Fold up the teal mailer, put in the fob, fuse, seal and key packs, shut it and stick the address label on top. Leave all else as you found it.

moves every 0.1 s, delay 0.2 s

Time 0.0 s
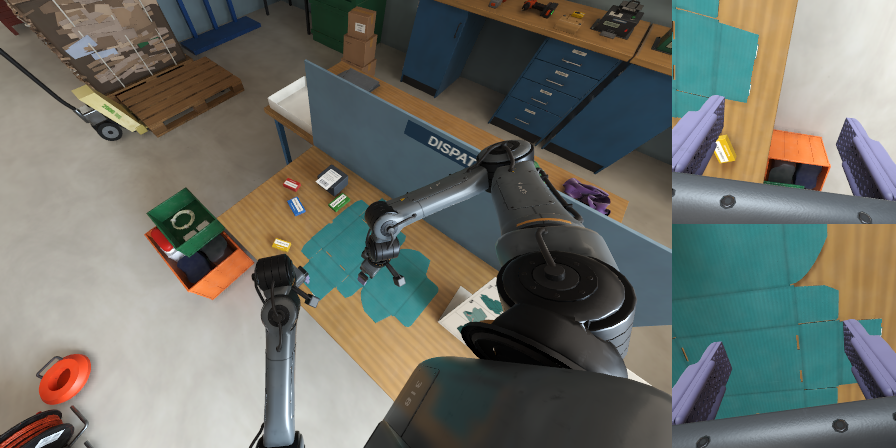C562 R528690303500600500432500426094e590595332 L465673281500600500432500426094e470648196 E452562

hold
E509501
E532504
E565508
E598511
E623514
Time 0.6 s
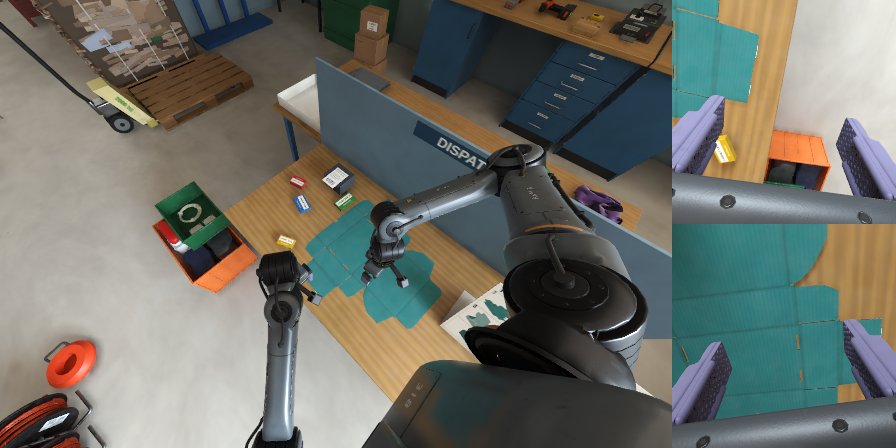C563 R533690300500600500427500432094e597594326 L469672283500600500427500432094e467648198 E457563

E636516
E635516
E620514
E593511
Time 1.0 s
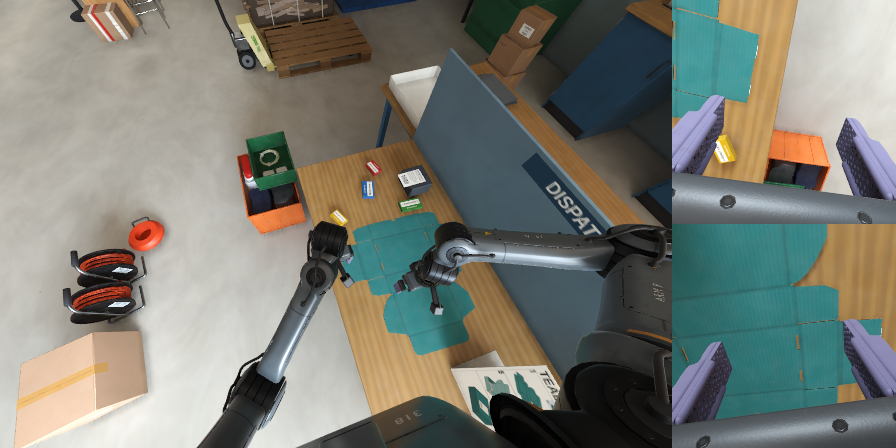C566 R562689274500600500403500477094e630593264 L498671292500600500403500477094e454647219 E487566

E558507
hold
hold
hold
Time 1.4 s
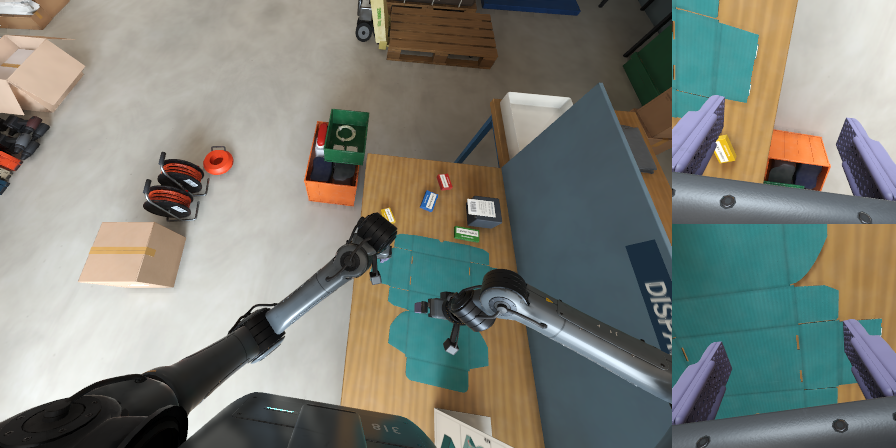C569 R573688247500600500401500516094e632593212 L520671288500600500401500516094e452646237 E509569

hold
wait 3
L501501502501501500500
L503502507504505500500
L505504513509511501500
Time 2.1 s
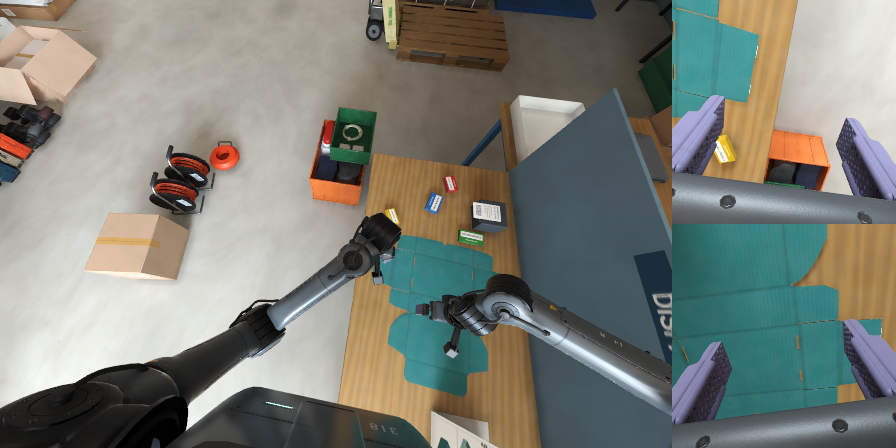C569 R573688246500600500402500518094e632592209 L522671287500600500402500518094e452646238 E510569

L508507520513518502500
L512509526517524503500
L515510529520530504500
L517513530521537506500
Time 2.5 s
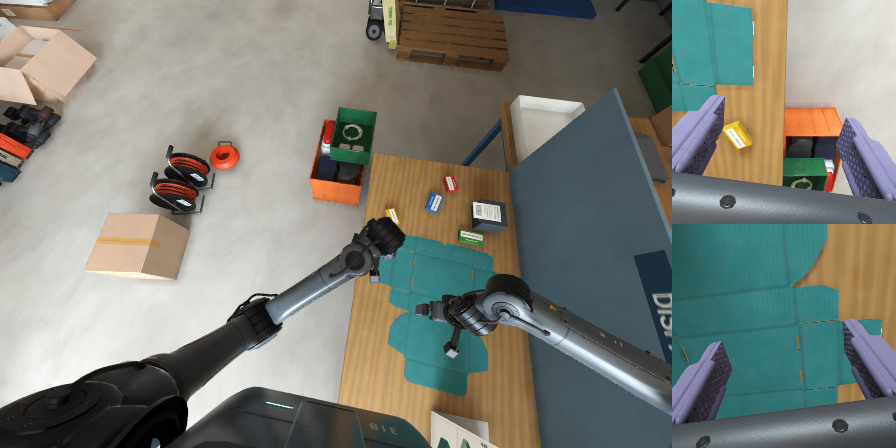C569 R573688246500600500402500518094e632593209 L524673294499599516408494538094e450645241 E510569

L518518530520542508500
L516524527519546510500
L511530522517549512500
L501538516514550514500e474483532
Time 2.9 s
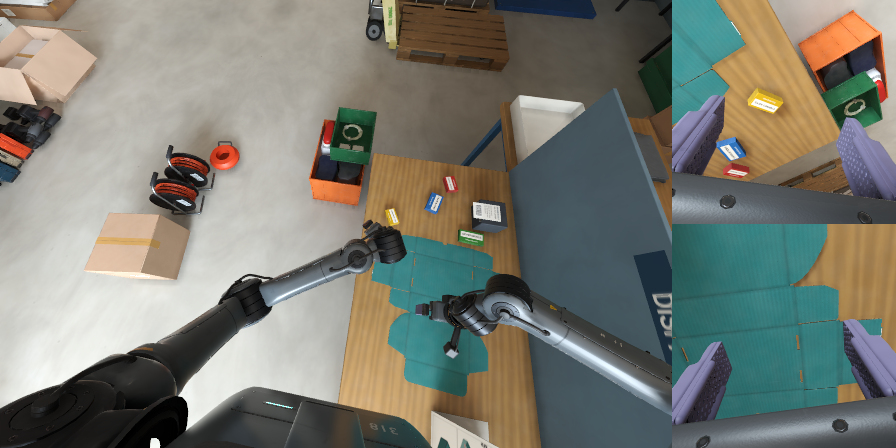C569 R573688246500600500402500518094e632593209 L532680307507590543444467576094e444642253 E510569

L489545511509550516500e473479533
L472551508504549518500e473477531
L456552506499546520500e473476527
L440550504495541520500e474476524
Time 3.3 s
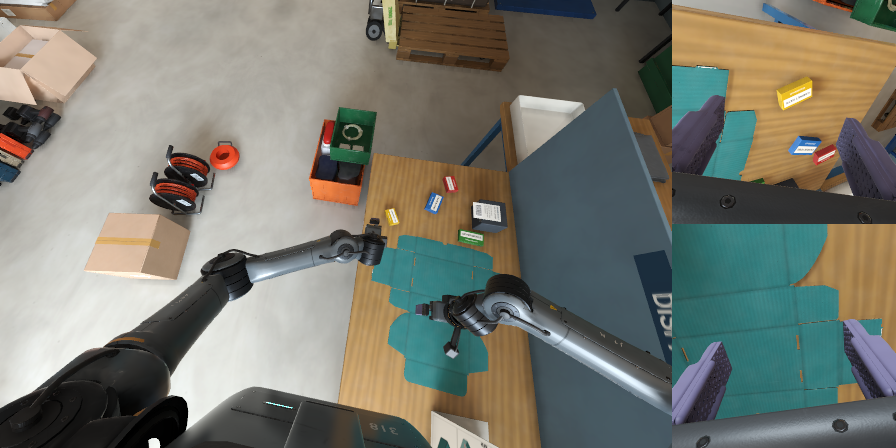C569 R573688246500600500402500518094e632593209 L530697314523585548518448583094e434634267 E510569

L429544503491536519500e475475522
L421536502488530518500e477476519
L420526501487524516500e479477516
L424518499487518514500e482479513
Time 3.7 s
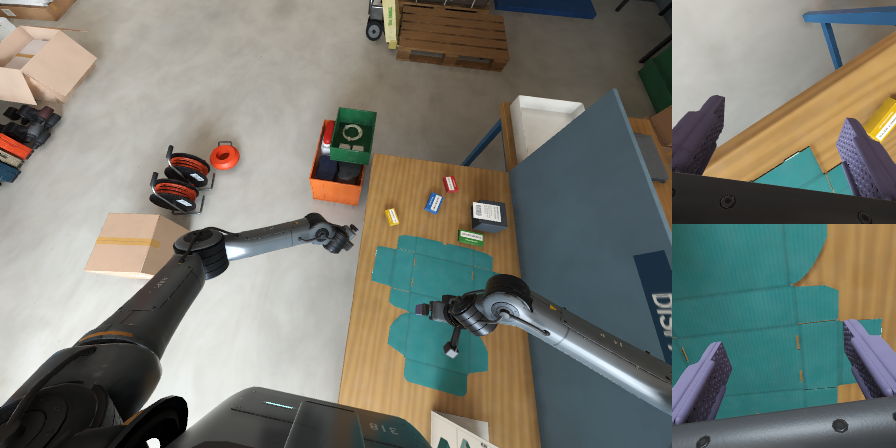C569 R573688246500600500402500518094e632593209 L503718316519594527574468559094e423624278 E510569

L433510498488514512500e486482510
L446504498489510509500e489486508
L460501498491506506500e493490506
L476500499495503504500e496494503
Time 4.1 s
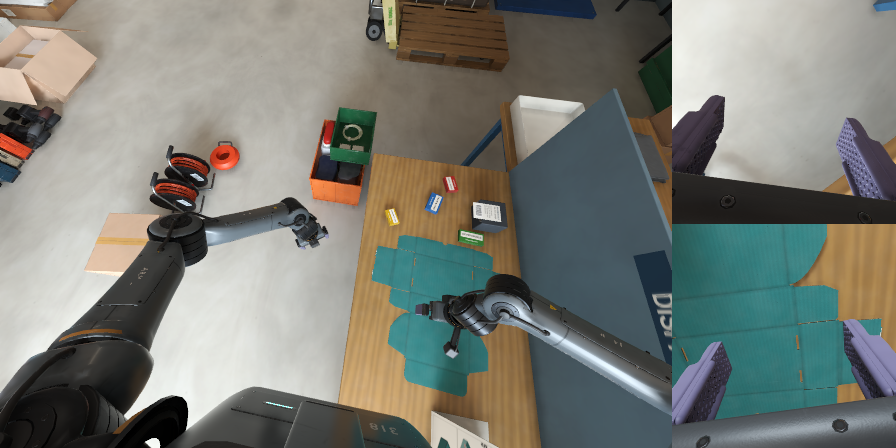C569 R573688246500600500402500518094e632593209 L475725316506599509590491542094e414615283 E510569

L490500500498501502500
hold
hold
L500500499
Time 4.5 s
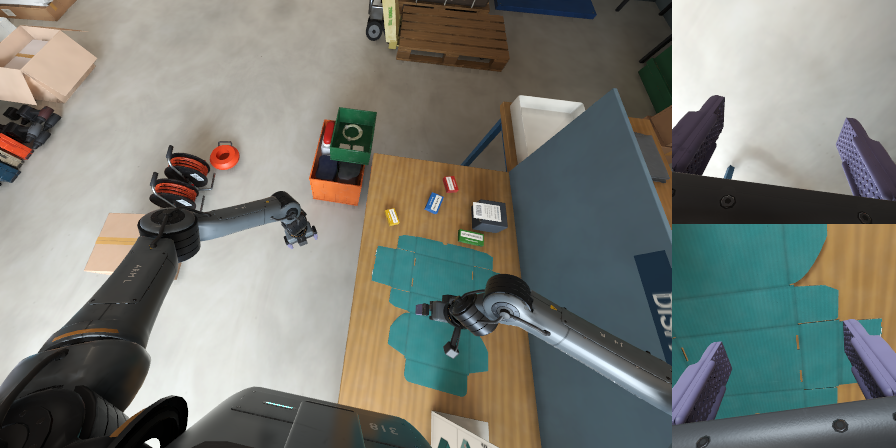C569 R573688246500600500402500518094e632592209 L463725315500600500593500537094e411612285 E510569

R498501500500500500460 L500500500500500500460
R482510504500494500460 L500500500500500500460
R461523508500487500460 L500500500500500500460
R448529511500483500460 L498500500500500500460
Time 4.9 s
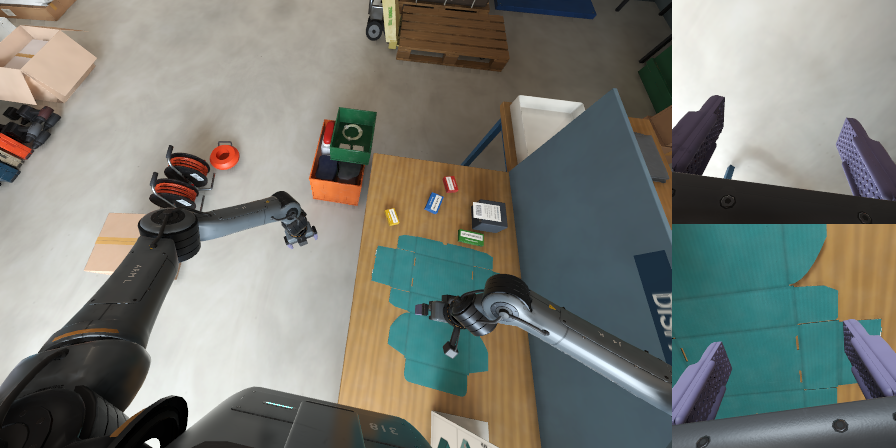C569 R572688246500600500401500517094e631593210 L464725315500600500593500537094e412612285 E510569

R446530511500483500460 L498500500500500500460
R447530511500483500460e459534538 L501500500500500500460
R447530511500483500469e457530535 L501500500500500500462
R448529512501483500500e455527531
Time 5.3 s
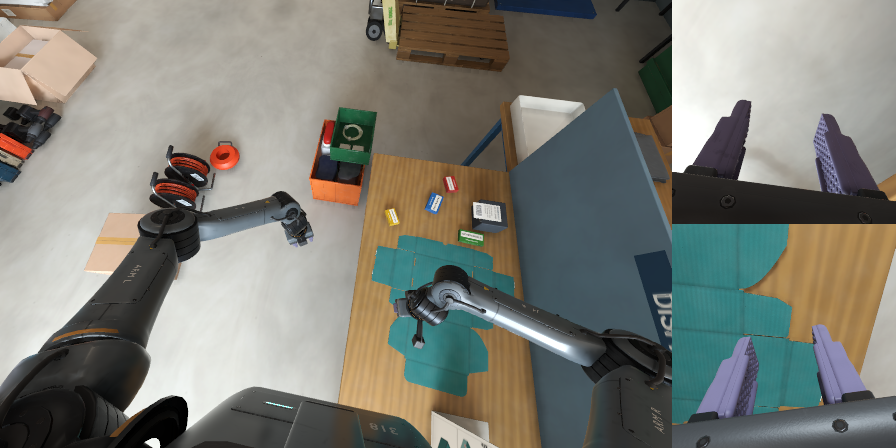C569 R553699250500600500400500495047e619608225 L463725315500600500593500537054e411612285 E510569

R447529511500483500500
R448528510500483500500
R450528510500484500500
R457525509501486500500
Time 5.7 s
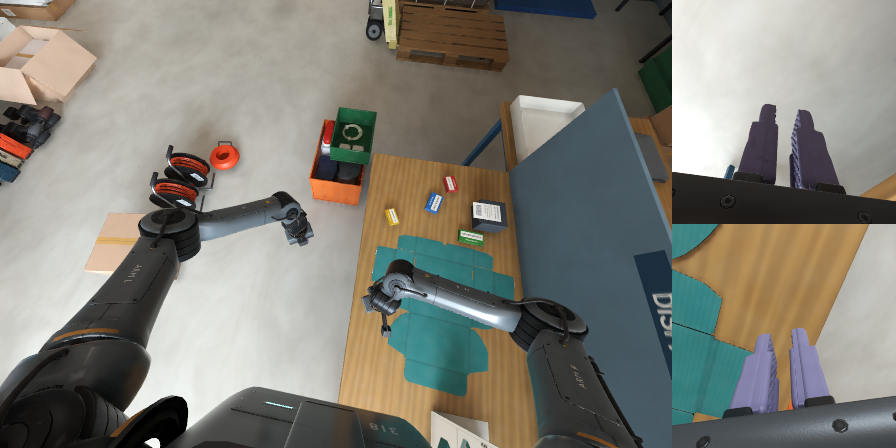C569 R530713255500600500405500470016e599621239 L463725315500600500593500537016e412612285 E510569

R464520508501488501500
R478511504500493501500
R492504501500497500500
hold
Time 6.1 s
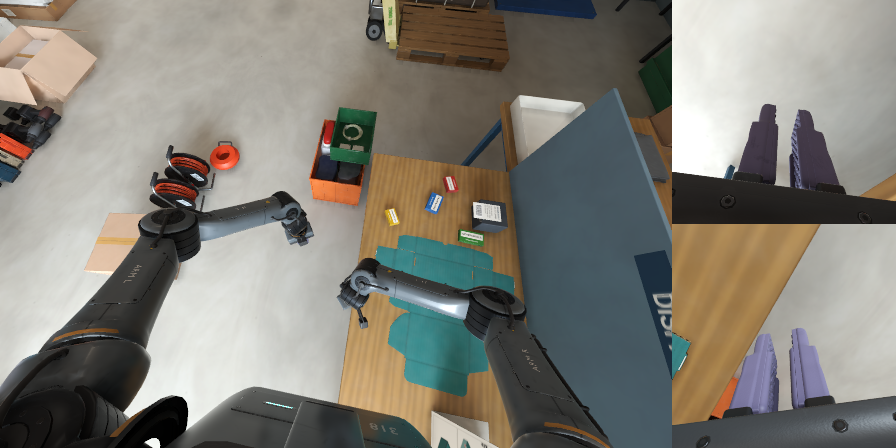C569 R511724259500600500414500449016e580628246 L463725315500600500593500537016e412612285 E510569

hold
hold
B501500497
B502501491
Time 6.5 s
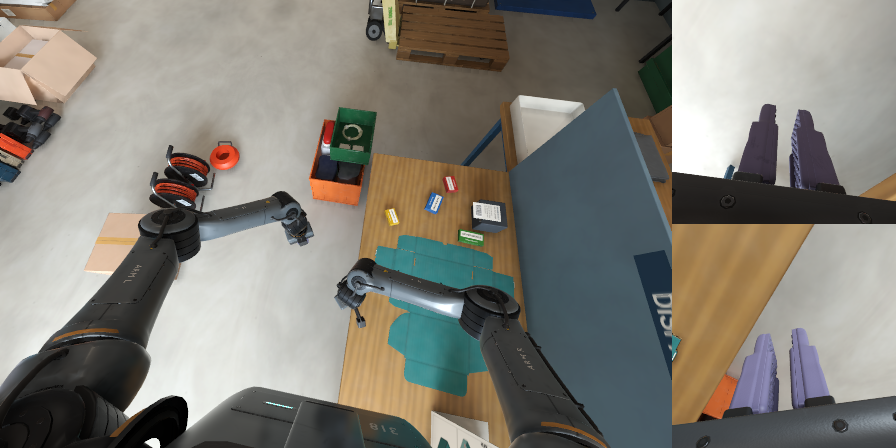C569 R509725260500600500415500447016e577628246 L463725315500600500593500537016e412612285 E510569

B503502483
B505502475
B507502468
B508503461
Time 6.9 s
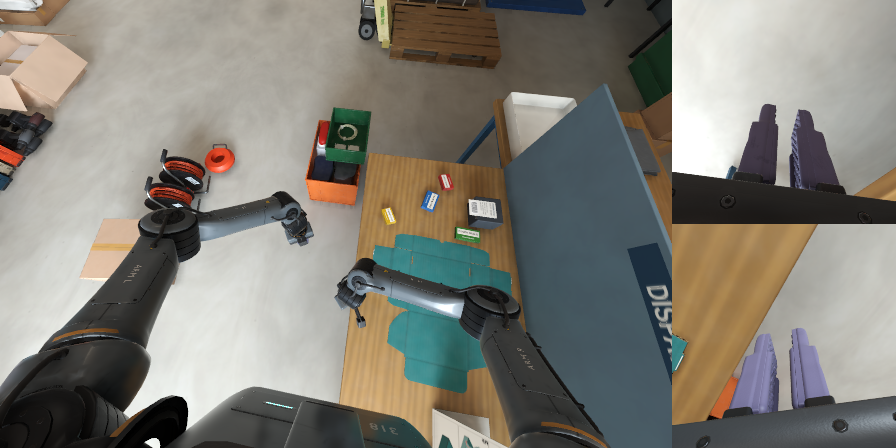C569 R509725260500600500415500447016e577628247 L463725315500600500593500537016e411612284 E510569

B509504455
R500500500 B511504449
B512505443
B513505437
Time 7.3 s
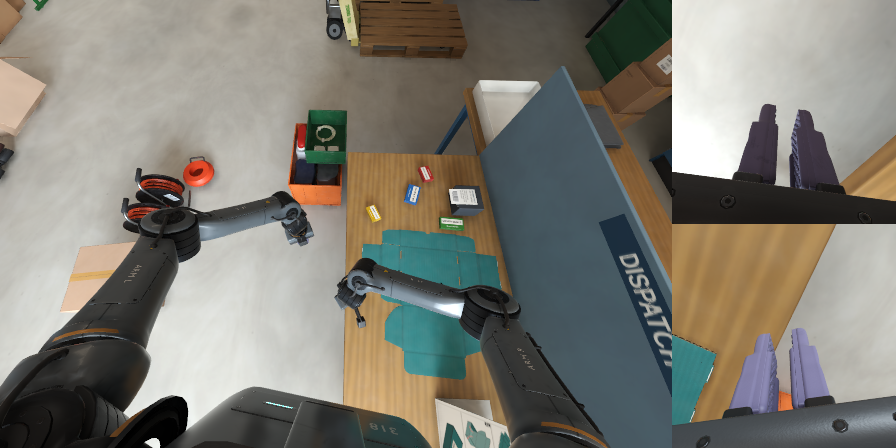C569 R509725260500600500415500447016e576628247 L463725315500600500593500537016e410612283 E510569

B514505432
B516505428
B516506425
B517506422
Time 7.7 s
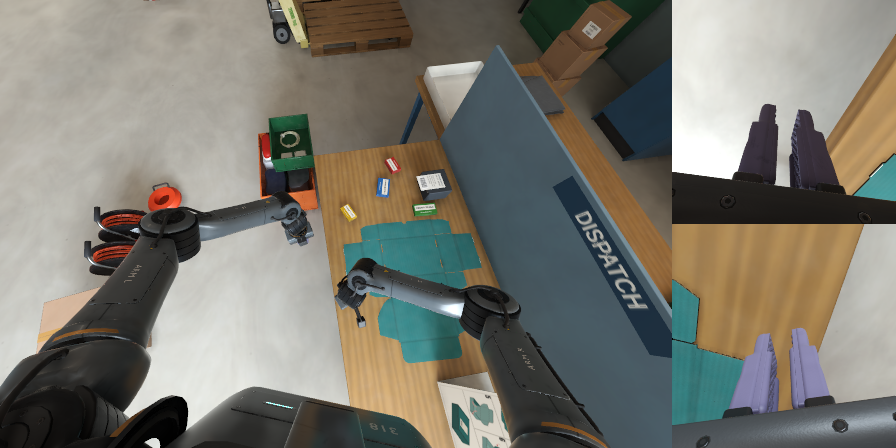C569 R509725260500600500415500447016e576628248 L463725315500600500593500537016e409612282 E510569

B517506420
B517506418
B517506417
B518506418
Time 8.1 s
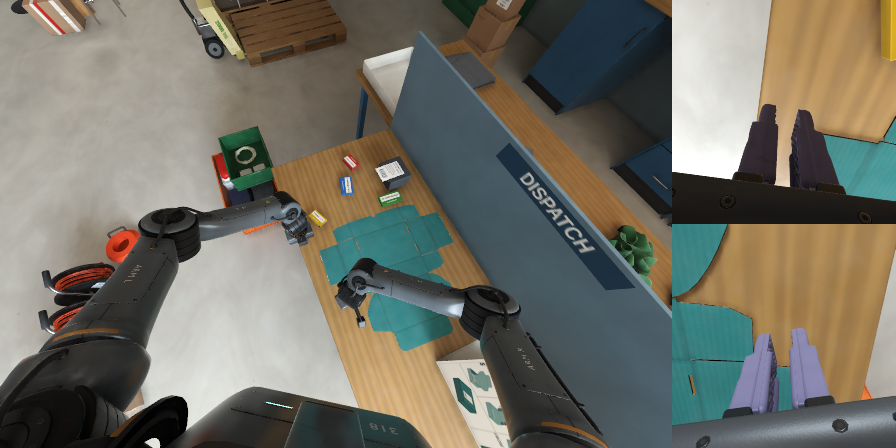C569 R509725260500600500415500447016e577628246 L463725315500600500593500537016e412612285 E510569

B518506418
B517506420
B516506422
B516505425
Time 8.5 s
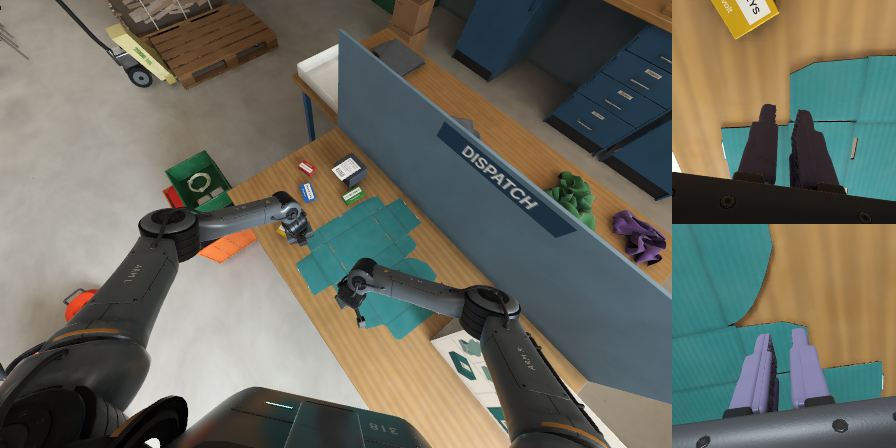C569 R509725260500600500415500447016e576628248 L463725315500600500593500537016e409612281 E510569

B515505428
B514505432
B513505437
B512505442
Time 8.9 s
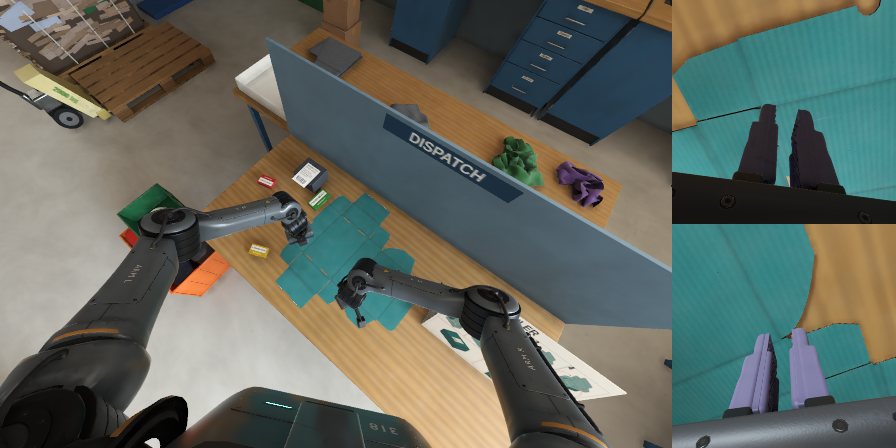C569 R509725260500600500415500447016e576628248 L464725315500600500593500537016e410612282 E510569

B511504448
B510504454
B509503461
B507502467
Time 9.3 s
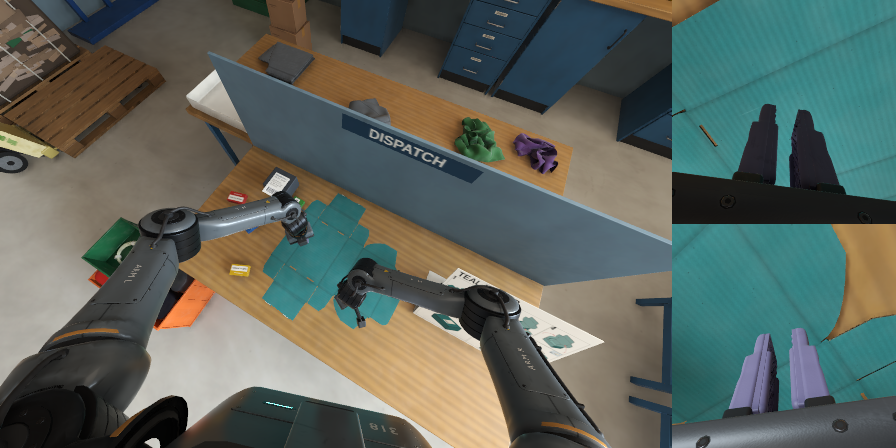C569 R509725260500600500415500447016e577628246 L463725315500600500593500537016e412612285 E510569

B505502475
B503502482
B502501490
hold
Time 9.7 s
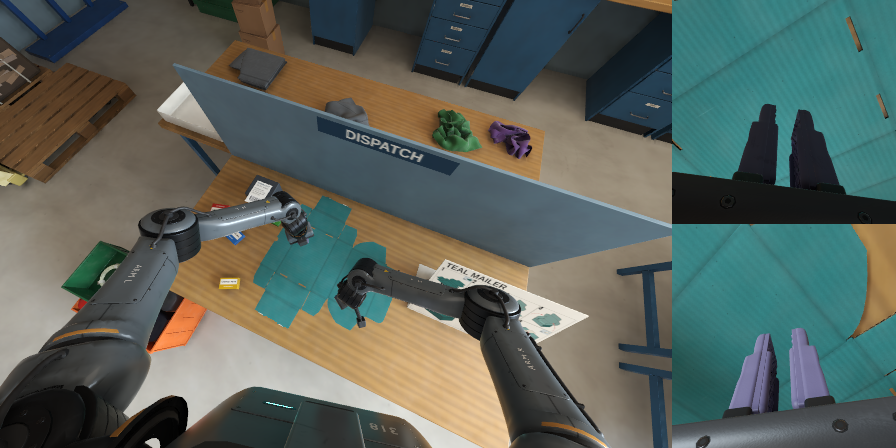C569 R509725260500600500415500447016e577628247 L464725315500600500593500537016e411612284 E510569

hold
hold
hold
hold
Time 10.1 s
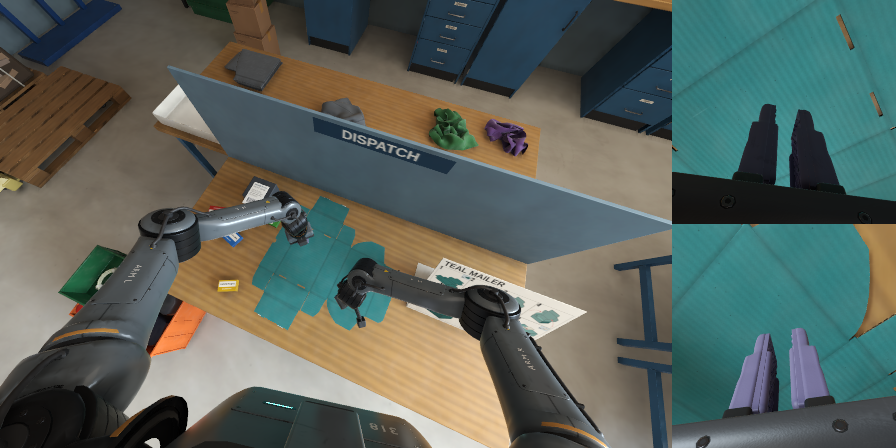C569 R509725260500600500415500447016e577628246 L463725315500600500593500537016e412612285 E510569

R496512502500499500500 L494512500500499500500
R492524503500498500500 L488524500500498500500
R492526502500498500500 L487526499500498500500
R494522503500498500500 L491523500500498500500
R498519503 L496519501
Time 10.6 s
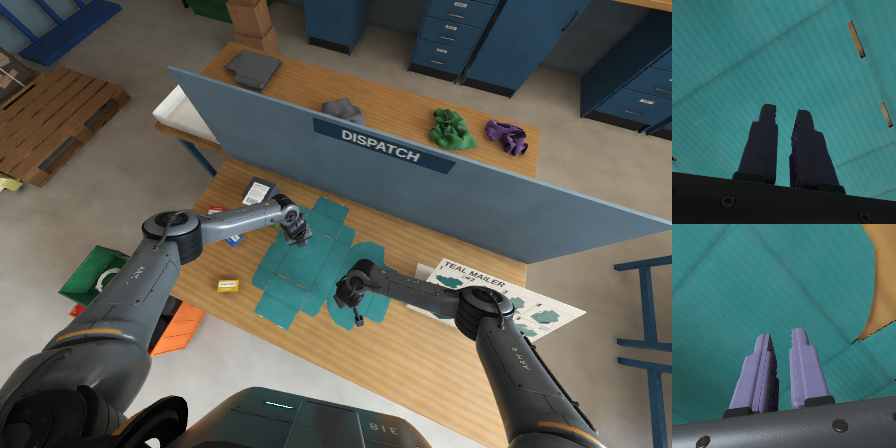C569 R507730260500600500416500446016e574630246 L461730315500600500592500538016e412614284 E510569

R499515501 L498516500
R500511500 L499512500
R500509500 L500508500
R500508500 L500507500
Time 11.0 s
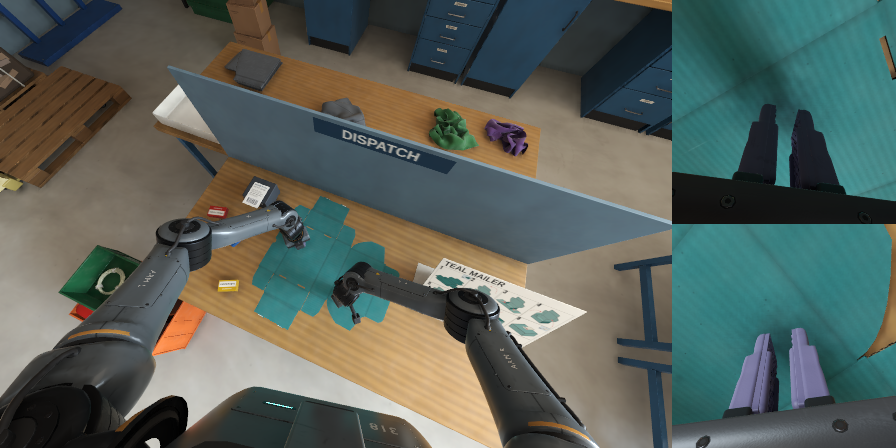C569 R506739261500600500417500445016e569632245 L458739315500600499592500540016e416618281 E510569

R500508500 L500508500
hold
hold
R500505499 L500505500
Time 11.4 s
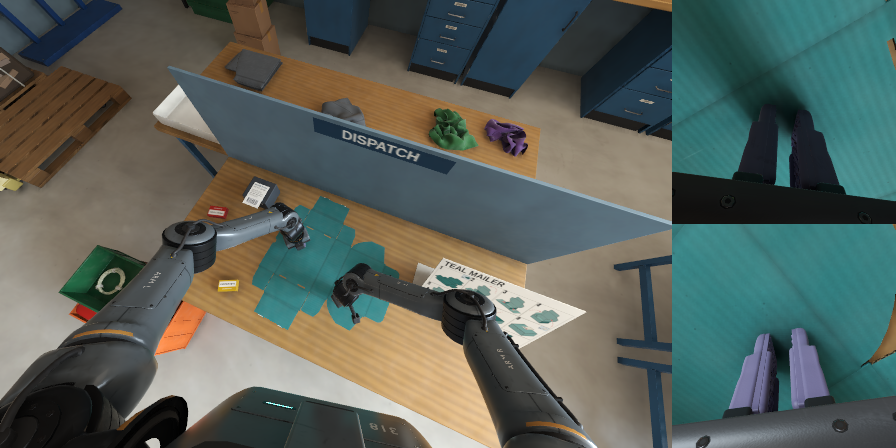C569 R505741261500600500417500444016e568633244 L458741315500600500592500540016e418619281 E510569

R500503499 L500503499
R500502496 L499502495501499500500
R500502491500499500500 L499502490
R501502485500498500500e504499499 L497502481500498500500
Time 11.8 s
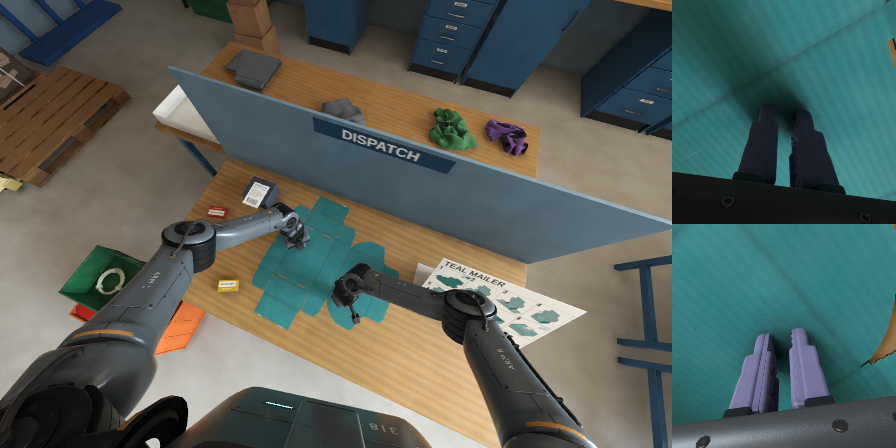C569 R505741261500600500417500444016e569633244 L458741315500600500592500540016e417619281 E510569

R503502480500497500500 L496503475499496500500
R505502479500495500500 L494503471499495500500
R507503480499493500500 L495503468499494500500
R510502484499491500500 L493503465500491500500
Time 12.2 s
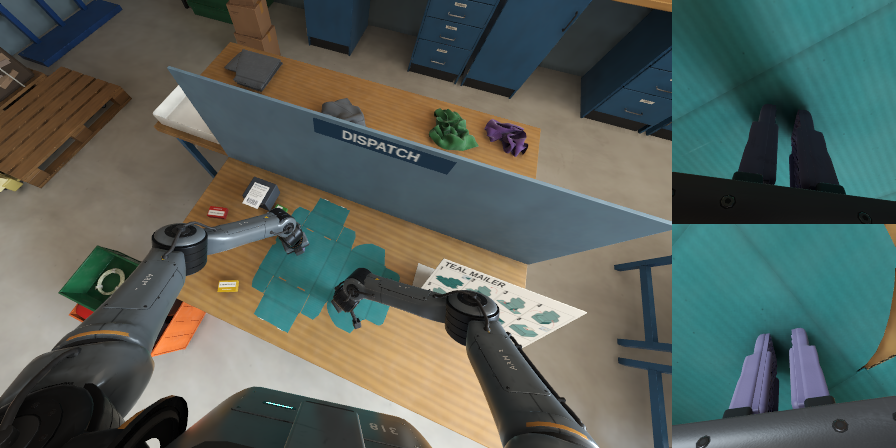C569 R506741257500600500418500442016e571633244 L457740309500600501590500543016e412620279 E510569

R513502486500489500500 L493503466500489500500
R514502491500488500500 L493503467499488500500
R499500501500502500500 L502500501500500500500
hold
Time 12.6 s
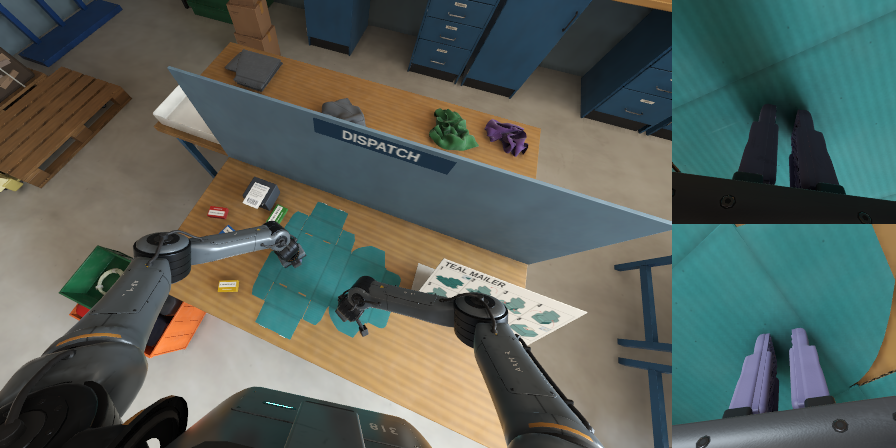C569 R509741250500600500427500432016e575632243 L454740297500600500585500553016e403621275 E510569

hold
hold
hold
hold
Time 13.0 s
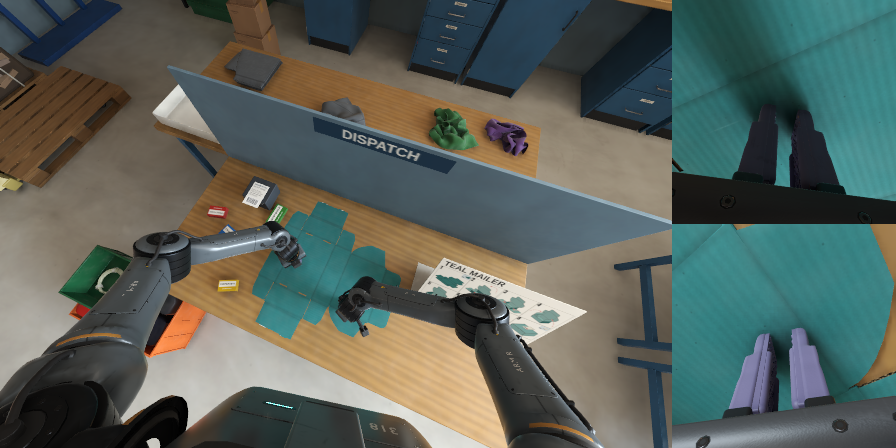C569 R509740251500600500425500433016e575632242 L455740297500600500585500553016e404621275 E510569

R500493500 L500494501
R497487499500502500500 L503488500500502500500
R484488495500515500500 L519489500500512500500
R469491488499529500500e481515487 L536493500500523500500
R463492484499536500500e474519482 L544495499500529500500
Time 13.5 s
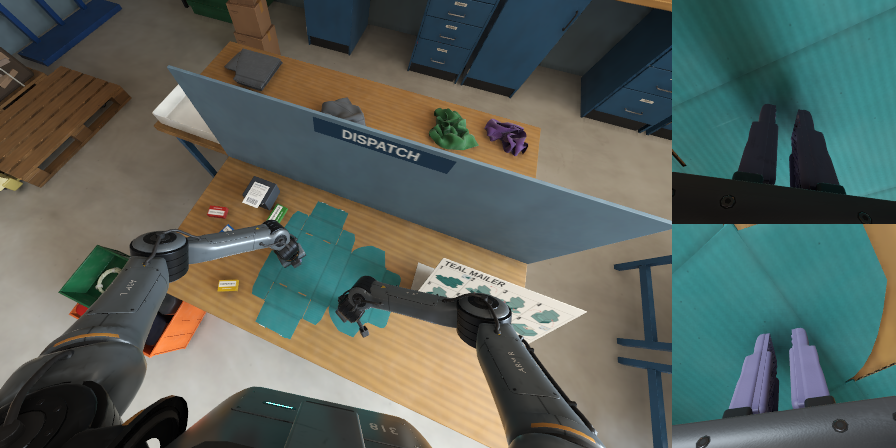C569 R509738250500600500425500434016e576632243 L455739297500600500585500552016e403620276 E510569

R462492485500537499500e472520479 L544496500500530500500
R461492484500537499500e470519476 L544496500500530500500
R460493483500536500500 L543495499500529500500
R458495479500536500500 L543495499500529500500
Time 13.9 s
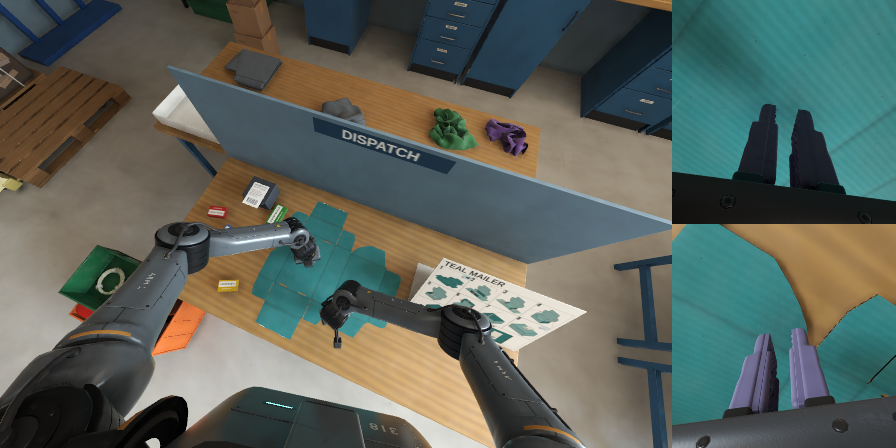C569 R494734245500600500402500478016e566639235 L472735297500600500599500514016e416619281 E510569

R456497476500535500500 L541498499500528500500
R460497476501530500500e472513464 L531506500500521500500
R468498481501524500500e480510467 L520513500500513500500
R482499488500514500500e490504481 L510510499
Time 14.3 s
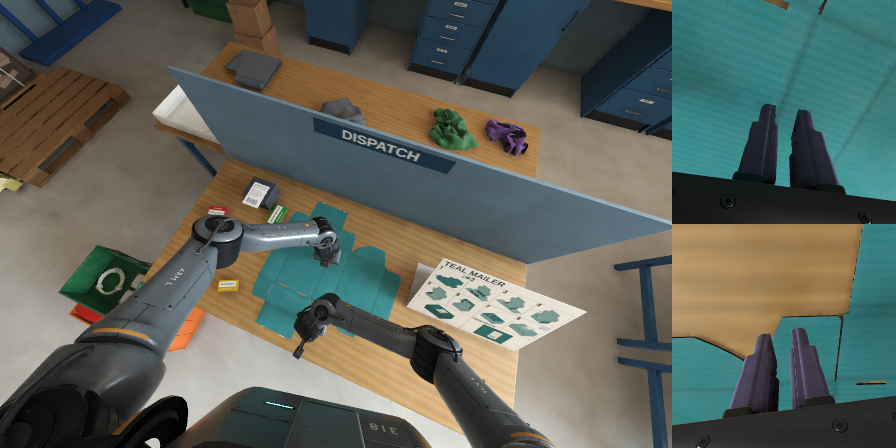C569 R475731236500600499405500532016e551647222 L491734297500600500596500470016e435618283 E510569

Re498501495
hold
L499500500
R500502499 L500501499
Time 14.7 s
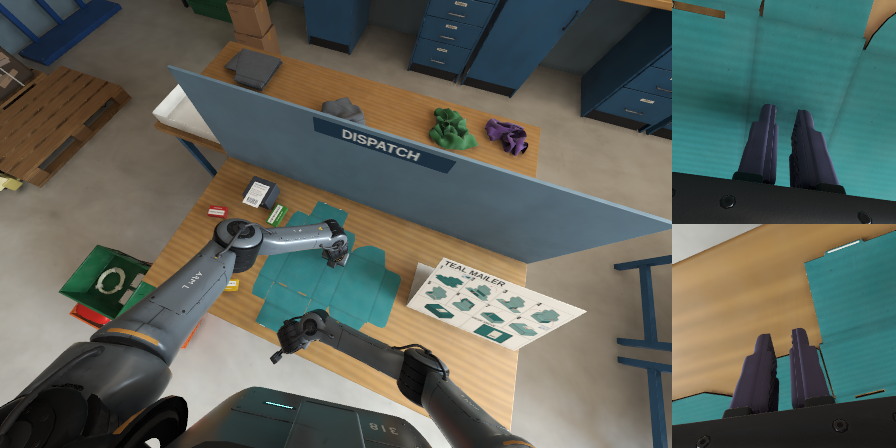C569 R466731230500600499415501553016e546649213 L497737297500600500591500459016e443619281 E510569

R500510502 L499504499500501500500
R500518505 L499506500
R501520506 L499507500
R502518505 L500506500
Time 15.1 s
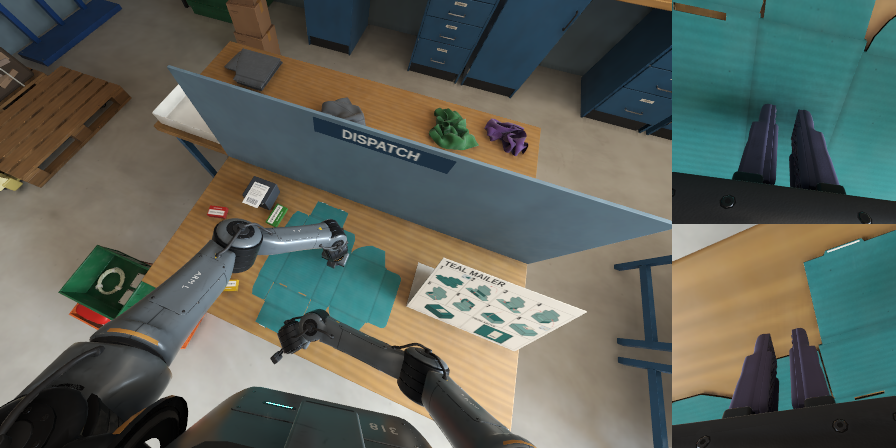C569 R466733231500600500415500553016e545649214 L496738297500600500591500459016e443619281 E510569

R503514504 L500506500
R502509503 L500506500
R502504505
R504500508501500501500
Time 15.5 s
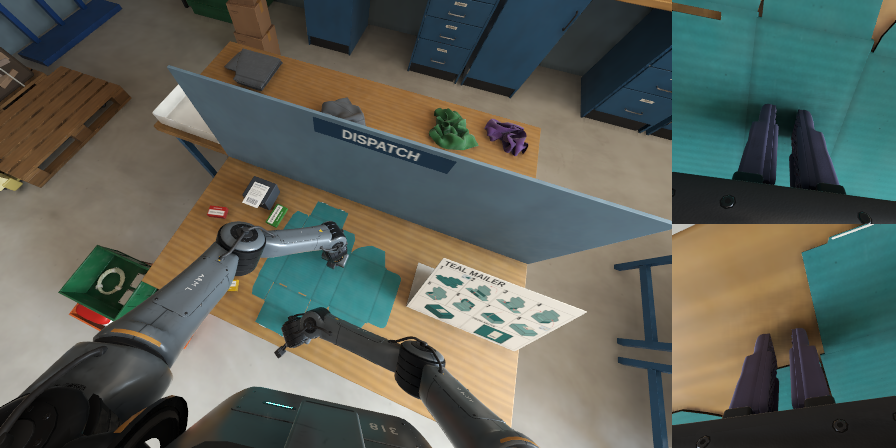C569 R467740233500600500415500553016e544648217 L496740297500600500591500459016e444620280 E510569

R503499507505500507500
R502497504509500513500
R503496502510501516500e541495515
R503494502509498516500
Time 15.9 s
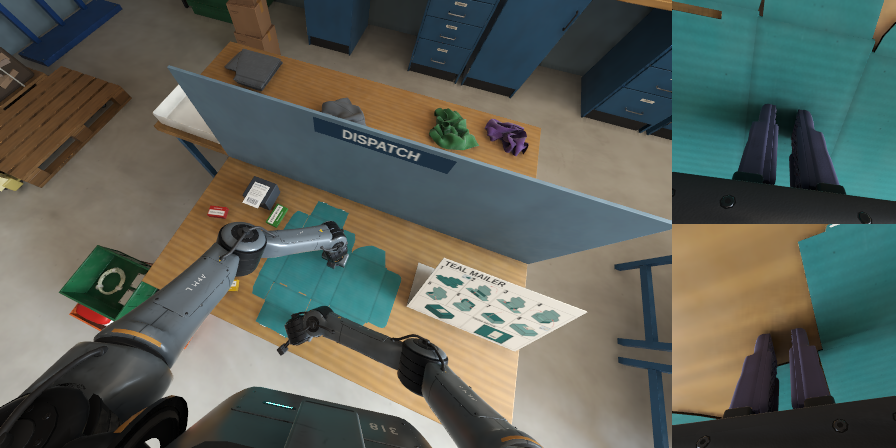C569 R468741235498600501415498553016e548648219 L496740297500600500591500459016e444620280 E510569

R505490502506486510500
R506486502502476503500e514489520
R504480504498481495500e499493514
R504476508496493489500e487500503
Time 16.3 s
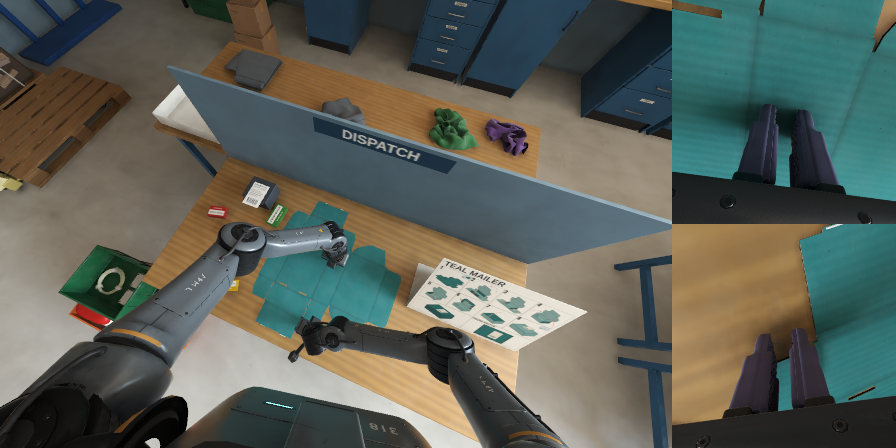C569 R469738236474596513414471543016e562645225 L496740297500600500591500459016e444620280 E510569

R506476514495499486500e477504497
R509480522495501485500e470506491
R513489531496504487500e471505491
R517499536496507490500
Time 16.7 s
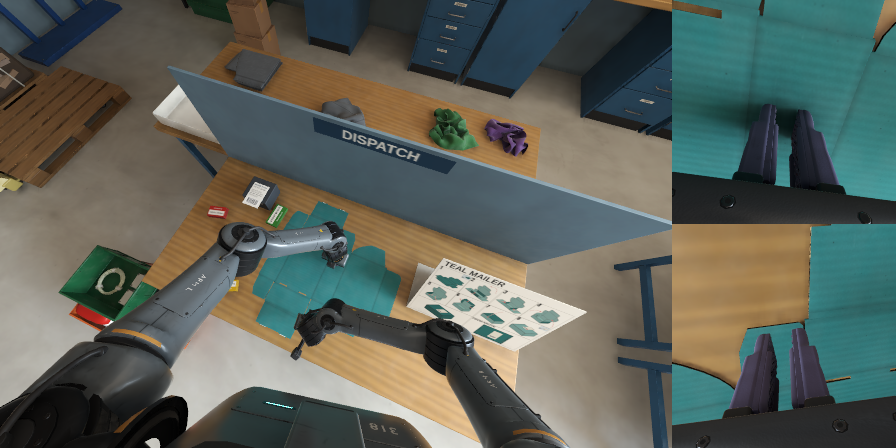C569 R471729240485599504406484529016e559644228 L496741297500600500591500459016e444621280 E510569

R518506538498508494500
R515511535500507497500
R512516527500504499500
R509519520
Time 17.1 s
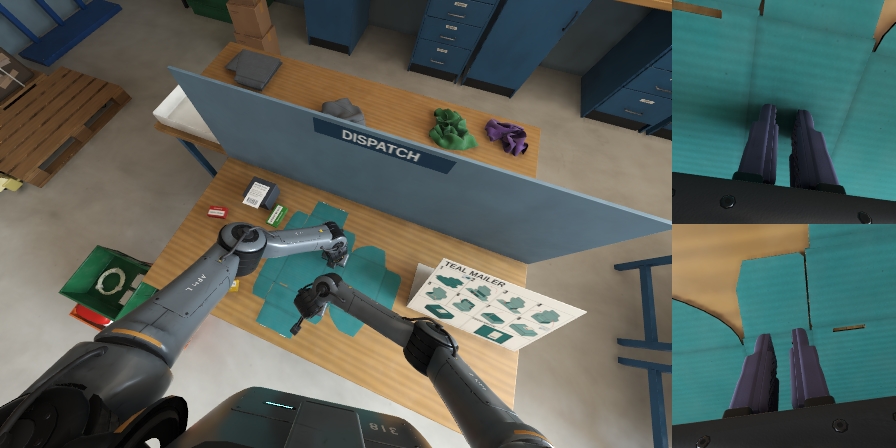C569 R477727253499600500407499536016e550644228 L496741297500600500591500459016e444621280 E510569

R506520513
R504518508
R502514504
R501507500
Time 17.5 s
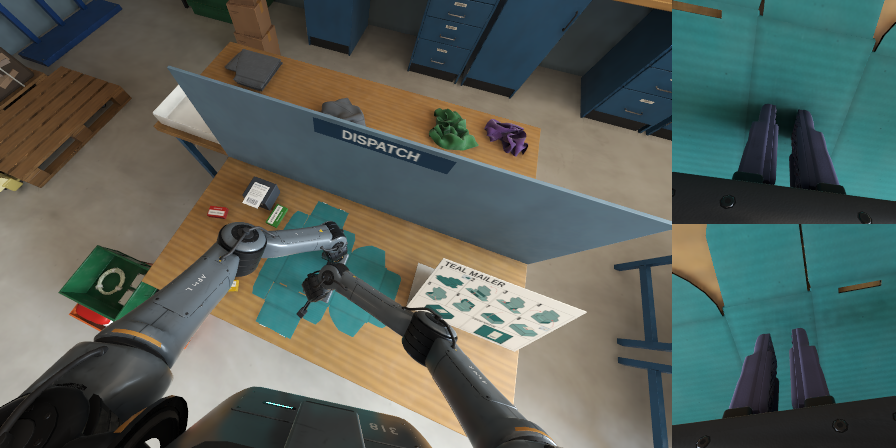C569 R482735265500600499409500541016e549642233 L496741297500600500591500459016e444621280 E510569

R497488492e505501499
R493470483
R488468473
R485478464500500500540
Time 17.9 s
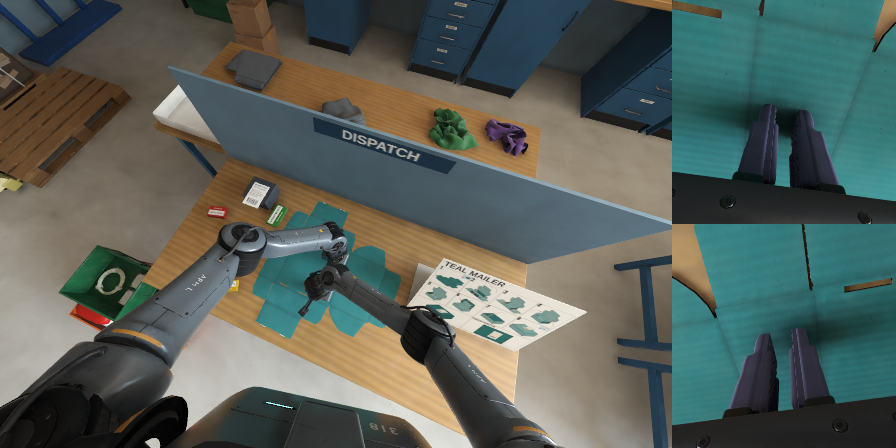C569 R482737264500600500409500541016e549641234 L496741297500600500591500459016e444621280 E510569

R486491462500500500540
R489501465500500500540e497509478
R496505478500500499540e500506485
R501505491500500500540
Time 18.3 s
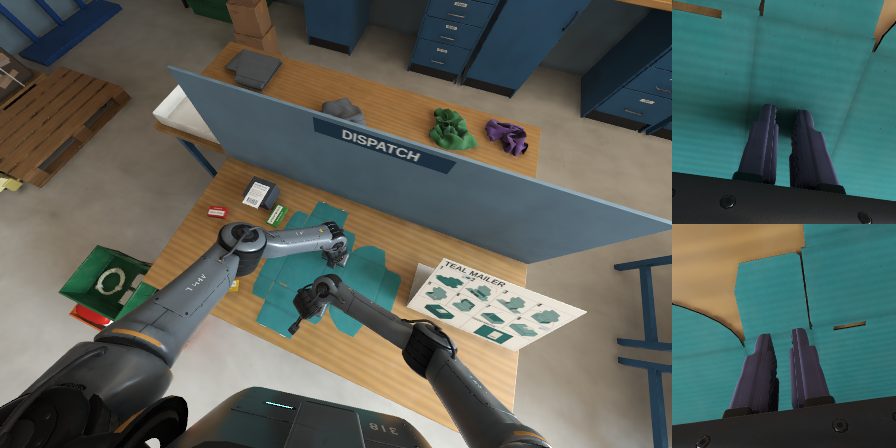C569 R476727253499600500409499541016e549645225 L496741297500600500591500459016e444621280 E510569

R502503499500500500540
R501501500499500500540
R499500499499500500538
hold
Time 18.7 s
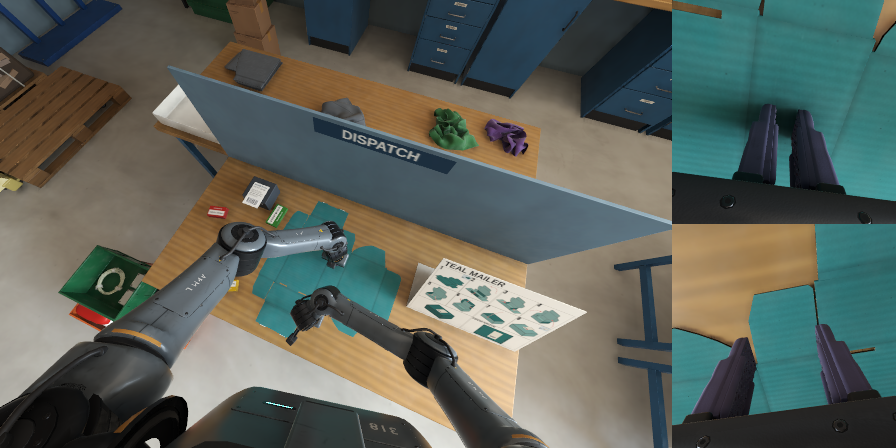C569 R475729245500600500409500541056e550647222 L496741297500600500591500459016e444620280 E510569

hold
hold
R493501489500504500460 L499506499
R486503479500507500460 L500508499
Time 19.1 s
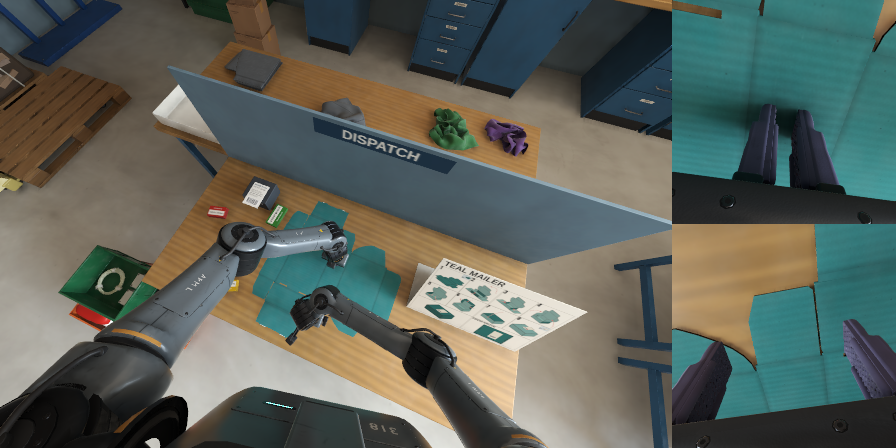C569 R475729245500600499409500541094e549647222 L496741297500600500591500459016e444620280 E510569

R483504474500508500460e493505481
R486505476500508500460
R490511481500506500460
R494517489501503500460
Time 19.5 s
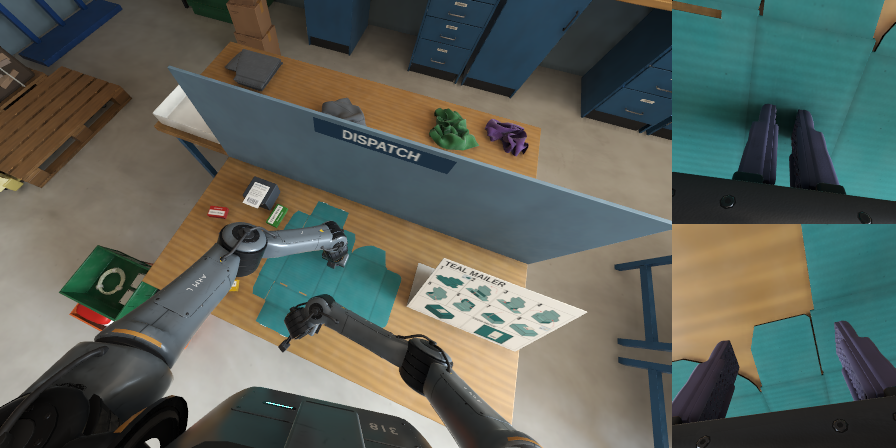C569 R470730238500600500413500548074e547648217 L496741297500600500591500459016e445621280 E510569

R498518495500501500462
R500516499
R501512501
R501509501
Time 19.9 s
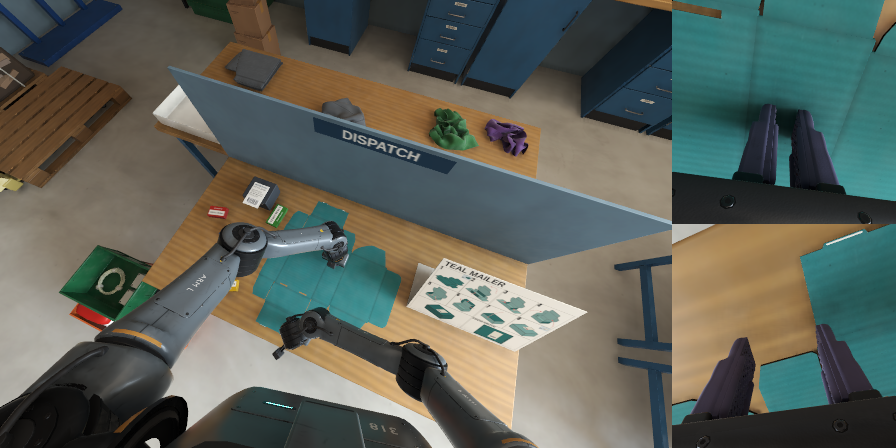C569 R467736233500600500415500553052e545648216 L496741297500600500591500459016e445621280 E510569

R501508500
R501507499
R501504499
hold
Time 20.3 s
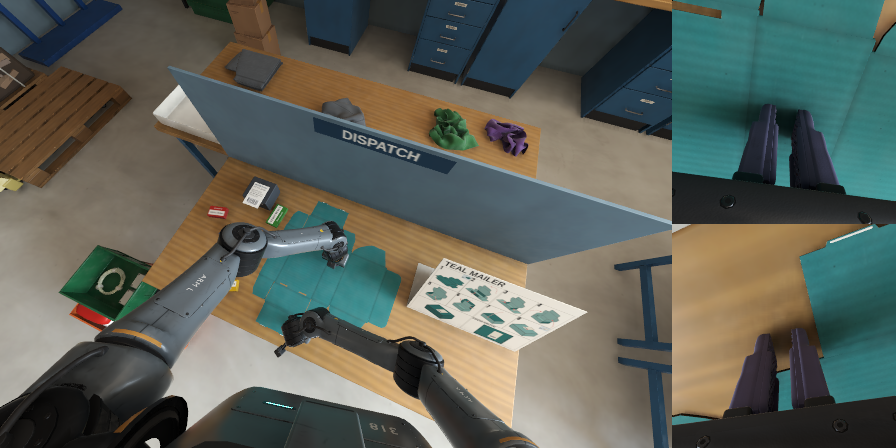C569 R466741233500600499416501554016e543648217 L496741297500600500591500459016e445621280 E510569

R501503499500500500500
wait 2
R502501500
R503500501
R503500504
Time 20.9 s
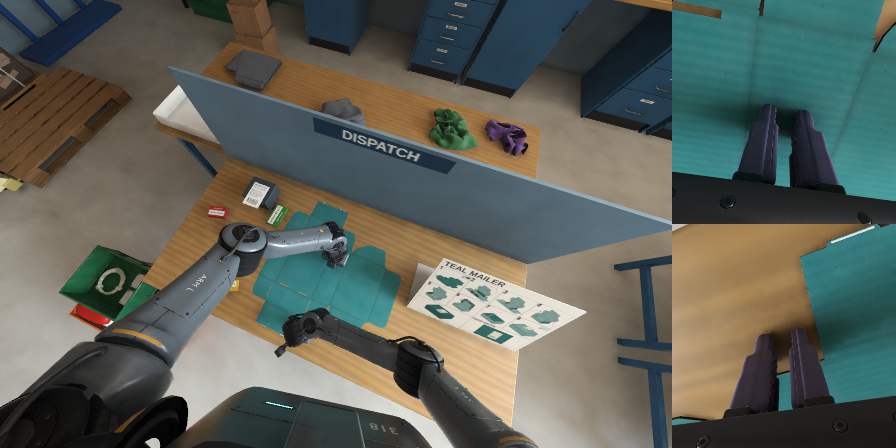C569 R467741233500600500416500554016e543648217 L496741297500600500591500459016e445621280 E510569

R504500506
R504500506
R504500505501500501500
R503499504503500505500
